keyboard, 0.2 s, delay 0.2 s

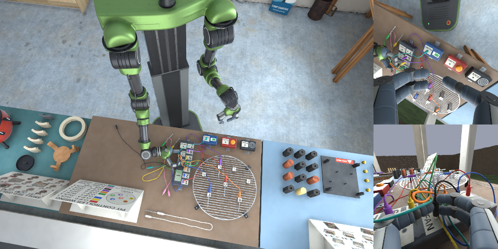R -38 1473 400, 85 4 -52, -52 -4 -86, 4, tips 0 -11 125, 12 9 129, -12 11 129. L 224 1306 605, -25 95 -20, 94 29 18, 22, tips 0 20 130, 12 -19 131, -12 -19 130. Base. Camera 2389, 0 91 41, 100 0 0

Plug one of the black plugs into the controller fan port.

R> a1 f1 x4 thumb 0 -2 3 index 0 1 2 middle 0 1 2
